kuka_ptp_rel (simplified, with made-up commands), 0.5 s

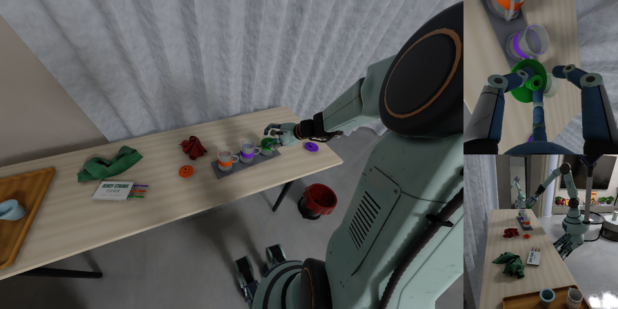R joints 32 9 123 78 41 -58, 465 -125 972, 62 29 -72, 69 -64 34, 33, tips 0 -21 149, 25 14 147, -22 7 145. Torso joints 207. Base. Head -18 50. Camera 49 186 1451, 61 -20 -77, -31 -95 0

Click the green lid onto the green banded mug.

PTP_REL {A1 6.16, A2 7.37, A3 -13.03, A4 -4.92, A5 -0.21, A6 10.55}
GRIP(17.8)
